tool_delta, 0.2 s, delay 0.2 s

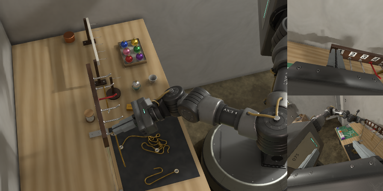R 212 786 1256, 9 42 -90, -99 -3 -11, 110. L -132 1014 668, -91 34 -24, -25 -1 97, 3. Camera 1465, -4 78 62, 100 5 0

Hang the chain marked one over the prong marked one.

R499501499 L456497515500500500497
